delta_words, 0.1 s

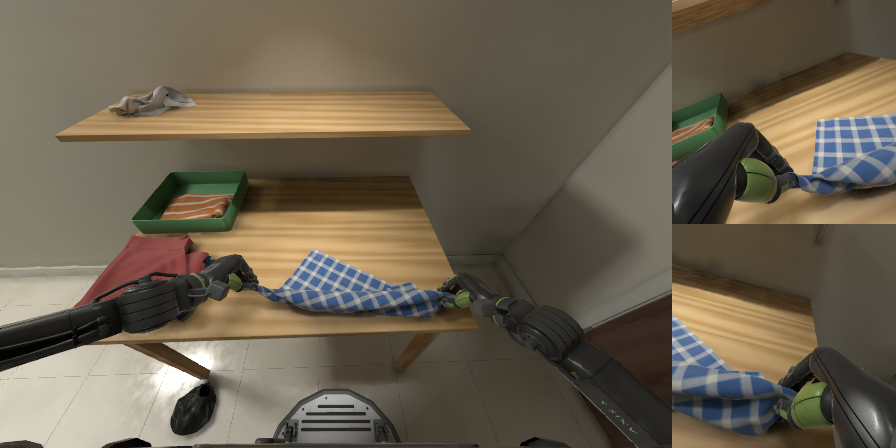R 272 544 265, -40 90 16, 14 -11 98, 0, tips 14 41 124, 21 54 126, 4 56 125, -13 53 122, -29 54 110. L -202 494 278, 35 93 13, 0 14 -99, 0, tips 15 -41 125, 17 -51 126, 4 -46 125, -13 -47 122, -27 -49 110. Base. Head 0 46. Camera 605, 0 72 70, 100 0 0

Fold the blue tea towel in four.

R down 6 tipaway 0 open 41t501475500i500523500m500518500r500521500l501522499 L right 0t503476489i502515495m500506497r500499500l500499500 B500500500
